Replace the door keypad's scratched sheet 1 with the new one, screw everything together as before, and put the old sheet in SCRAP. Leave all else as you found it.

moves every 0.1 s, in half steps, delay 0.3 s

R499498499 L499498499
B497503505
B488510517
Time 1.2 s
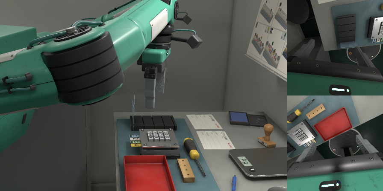C518 R509576478500600500477500403110e478535391 L517580600501600499477500403110e441566638

B475519534
L490498507 B464528549
B457533559
B453536564
R500500494 B454534563
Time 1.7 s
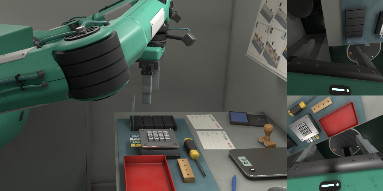C518 R503576497500600501486501401110e479535409 L499580619500600500486500401110e420566651

B459531557
B467525546
B478517531
B491508515
hold
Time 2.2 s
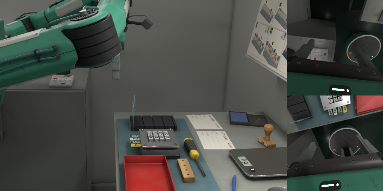C518 R477576543501600500507500400110e474535450 L449580661501600499507499400110e366565675

hold
hold
hold
hold
hold
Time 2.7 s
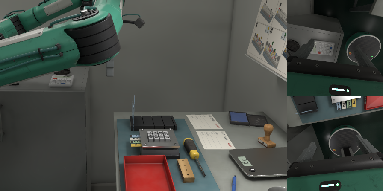C518 R476576547500600500509500400110e473535455 L444580665500600500509500400110e360565677

hold
hold
hold
hold
hold
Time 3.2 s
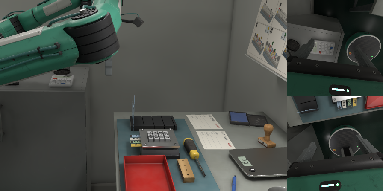C518 R475576548500600500509500400110e473535455 L443580665501600500509500400110e359565677

hold
L497500497500498500500
L497504497499496499500
L497506497497494500500
L499506499497492500500
L498508496497492500500
Re500500503 L498512496497490500500e503514500
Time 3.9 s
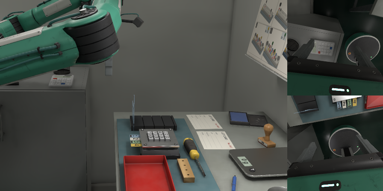C518 R475576548500600500509500400110e473535456 L443581665501600498512498401110e359567677

L500514494497490500500e500518500
L501514493496488499500e507518498
L501518490494488500500e504520498
L505518489494488500500e506520500
L508522486493488502500e508520500
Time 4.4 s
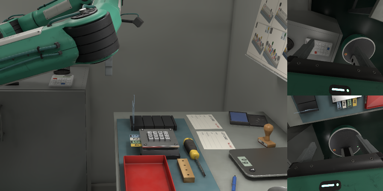C518 R475576548500600500509500400110e473535455 L443585665501600495521495402110e359571677

L511520483493486502500e508520500
L512520478493486502500e513522498
L514524474493488502500e520526497
L518520473494488500500e523524497
L522520468494488500500e528522497
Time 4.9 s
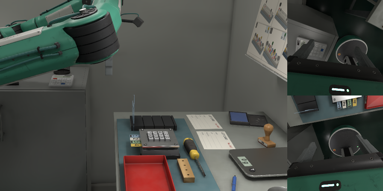C518 R475576548500600500509500400110e473535455 L445590662501599490532490406110e361575677

L525516465493488502500e531522496
L527514463493490502500e534516496
L529512458496492502500e541516495
L531508455499492501500e544516495
L533506454499492501500e548512493
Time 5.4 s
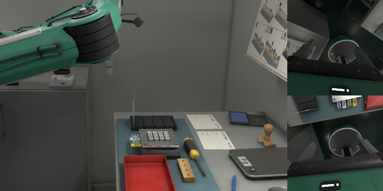C518 R475576548500600500509500400110e473535455 L452596654501599483543485411110e369582676

L534502453499492501500e548508493
L533500451499492501500e549504492
L531496450501494501500e549500492
L530492451503494503500e548490493
L530490454504494501500e549488492
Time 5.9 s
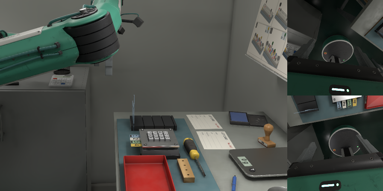C518 R475576548500600500509500400110e473535456 L460598643500598482549484414110e378584675

L527488457506494500500e548488490
L524488457506496500500e545484490
L522486460506496500500e542480491
L522484463508496500500e538478492
L518482467508496500500e535474492
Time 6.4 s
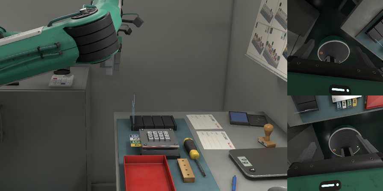C518 R475576548500600500509500400110e473535456 L469596630499599486554489417110e393581672

L515482470508496500500e532474492
L514484474507494498500e531474491
L512486476507494498500e528474491
L509486479507496498500e525478491
L508486483507496498500e521482492
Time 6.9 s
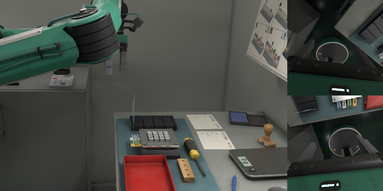C518 R475576548500600500509500400110e473535456 L474593623499600492557495418110e400575670

L505488486506496500500e517482494
L504490487504498498500e514484494
L504490490504498498500e508488497
Le510492496
L498496496
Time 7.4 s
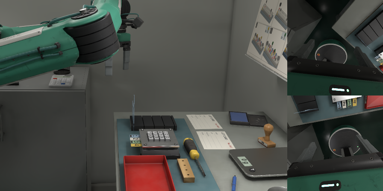C518 R475576548500600500509500400110e473535456 L477590619500600499561499421110e406569669

hold
hold
hold
hold
hold
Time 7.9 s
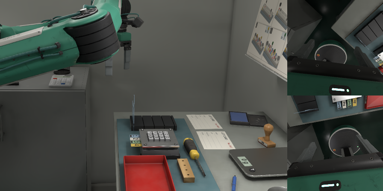C518 R475576548500600500509500400110e473535456 L477590618500600500561500421110e407568668

L498496496
hold
hold
L497496497
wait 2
R510496487506500500460 L508500483500496500460e514488494
R526492475510500501460 L518500464501490499460e528478488
R546488458517500502460e505510474 L531500438503482500460e548468476
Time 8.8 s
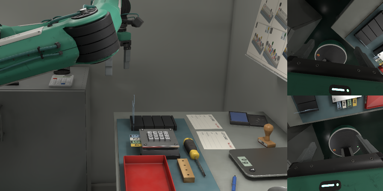C518 R475576548500600500509500400110e473535456 L477589618500600500561500421110e407568668

R560486446523500502474e504532424 L542504421500476500463e564462465
R568484438528500502500e502540408 L549504411500472500500e571464454
R572484433528500502500 L552504405501470499500e579478446
R572482436528500502500 L553504404501470499500e579488440
R572480436528500502500 L552506405500472497500
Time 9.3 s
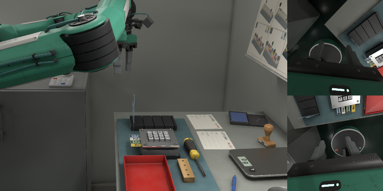C518 R483574541499599511509511401055e473538444 L483590607500600500570500429052e416561664

R572480436528500502500 L552506405500472497500
R573480435528500502500 L552508405499470499500
R573480435528500502500 L554514405499472499500
R573480435528500502500 L554518408501472499500
R572480436528500502500 L554522411501472499500
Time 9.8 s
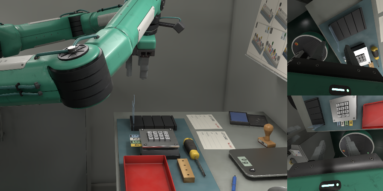C518 R505569522496592539509539408055e471551420 L499592580500600501588500452052e440557644

R572478436528500502500e491522472 L556526412500474497500e553504415
R569480439527500504500 L556532415500474497500e550506410
R562480446524500504500 L555534417499474499500e545512410
R547488459518500501500 L556540418499476499500e540518406
R532486472511502500500 L558538419500476497500
